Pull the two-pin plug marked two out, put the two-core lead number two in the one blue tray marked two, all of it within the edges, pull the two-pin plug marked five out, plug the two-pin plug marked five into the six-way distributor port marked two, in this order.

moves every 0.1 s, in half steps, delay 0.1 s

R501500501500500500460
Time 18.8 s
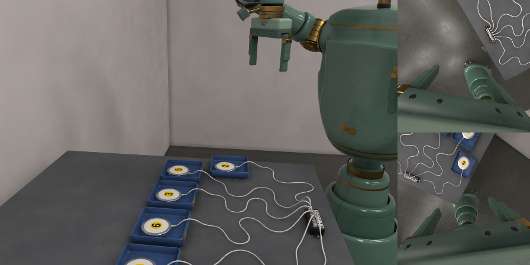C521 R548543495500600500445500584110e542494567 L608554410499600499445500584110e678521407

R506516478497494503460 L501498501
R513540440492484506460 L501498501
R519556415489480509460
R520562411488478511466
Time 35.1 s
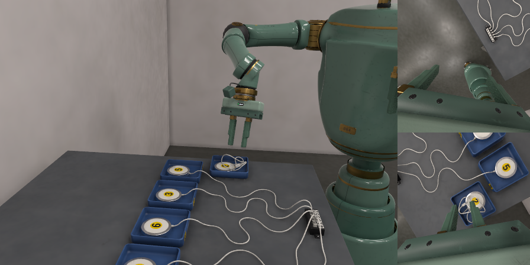C521 R527596482487594469408500540028e534528569 L608554410500600499445500584110e678521407

R500490503504488498500
hold
hold
hold
hold
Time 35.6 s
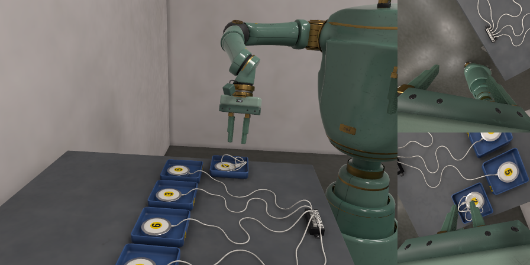C521 R527594482490595471405500532028e534527569 L608554410500600499445500584110e678521407

hold
R503500500
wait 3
R523492467500504500500
R547484432499506501500
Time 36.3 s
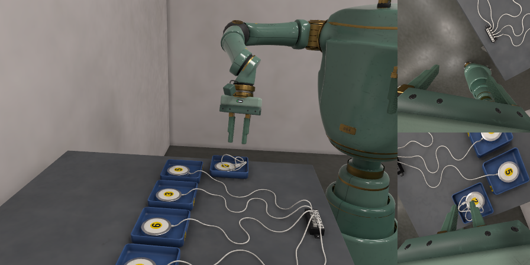C521 R528595482490595471405500532028e534527569 L608554410500600499445500584110e678521407

R559480416499508501500
R558480416497508500500
R556484419497508500500
R555490420499508501500
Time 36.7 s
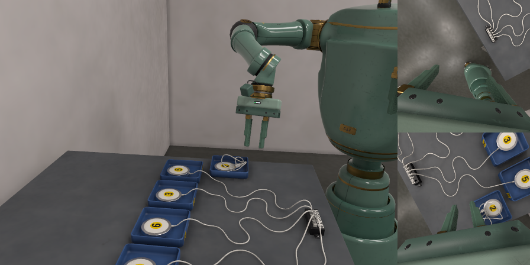C521 R539591465488595471407500537028e540525552 L608554410500600499445500584110e678521407

R557496417499508501500
R559502416496508502500
R556506419496506502500
R553508424496506502500
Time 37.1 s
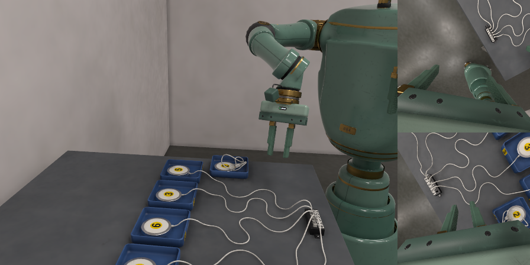C521 R550590447486595470410500543028e552526534 L608554410500600499445500584110e678521407

R534506453
R510502485499502501500
hold
hold
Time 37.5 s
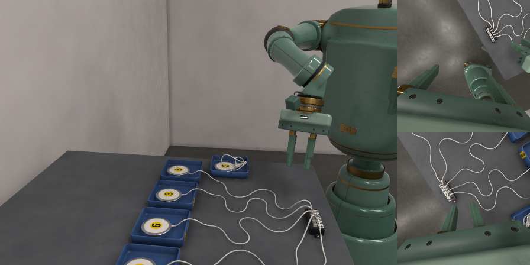C521 R558591436484594470411500546028e562529524 L608554410499600500445500584110e678521407

hold
hold
R500498500
R499498499
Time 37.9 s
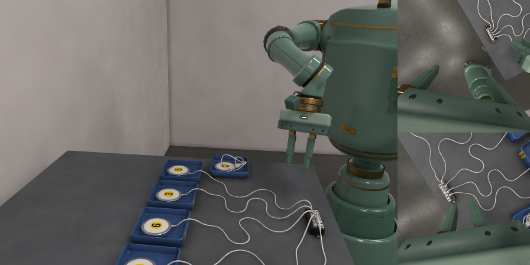C521 R558591436484594470411500546028e562529524 L608554410499600500445500584110e678521407

hold
hold
hold
R510516498490490502500
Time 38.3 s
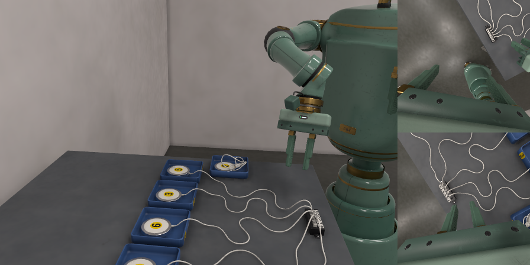C521 R557591436484594470411500546028e562529524 L608554410500600500445500584110e678521407

R519534493482482505500
R524540491478478507500
R523538489476476506500
R522538484476478506500
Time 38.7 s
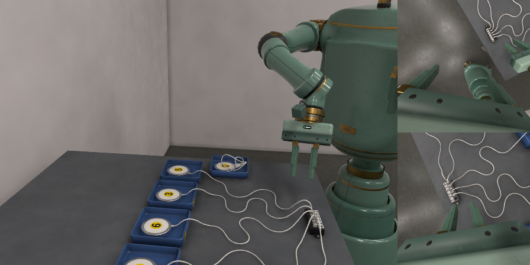C521 R561599434486589456406501533028e559533527 L608554410500600500445500584110e678521407

R516538482476478506500
R513536479476478506500
R508534475479480506500
R502530467486486504500
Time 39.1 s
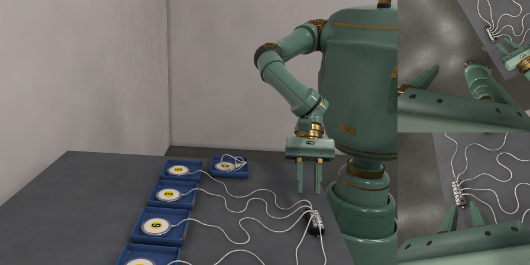C521 R564607430491579440401501517028e556542531 L608554410499600500445500584110e678521407

R499522462
R496514465
R497506473
R497502482
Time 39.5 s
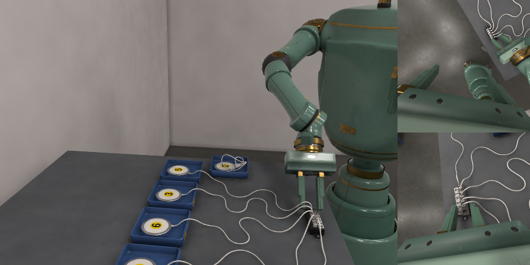C521 R564612422492577436401500512028e563548527 L608554410500600499445500584110e678521407

R498500490
hold
hold
R500500500500500500472
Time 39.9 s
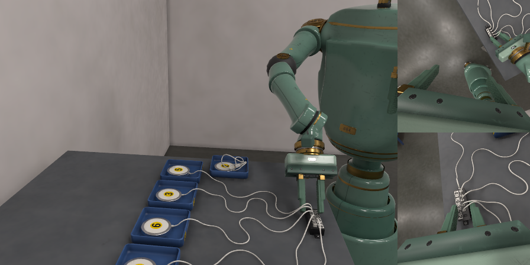C521 R564612420492577436401500512028e566549525 L608554410500600499445500584110e678521407

hold
hold
hold
hold
hold
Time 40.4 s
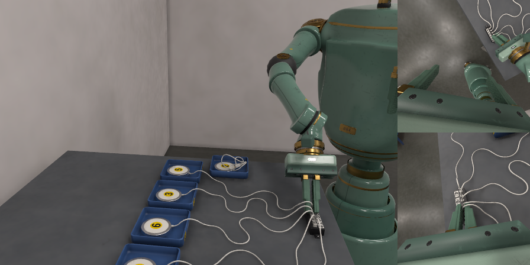C521 R564612420492577436401500512007e566549525 L608554410500600500445500584110e678521407

R500490500
R500482500
R500474500
R500472503
R502482507
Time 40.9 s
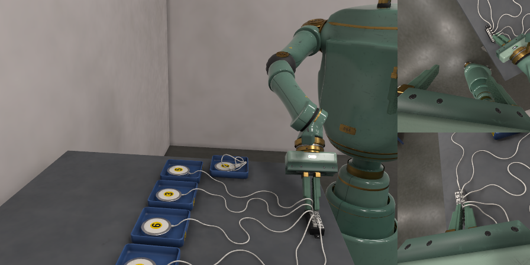C521 R564609420493577437401500512007e565547525 L608554410500600500445500584110e678521407

R501490511
R501498514
R502502513
R503504508
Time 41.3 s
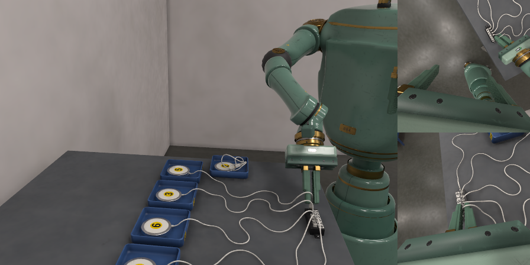C521 R564607422492577436401500512007e562545527 L608554410500600500445500584110e678521407

R502506504
hold
hold
hold
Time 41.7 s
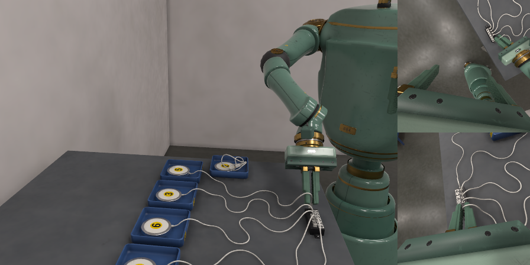C521 R564608423492577436401500512007e561546527 L608554410500600500445500584110e678521407

hold
R500504500
R501508501
R501508501
R500510503
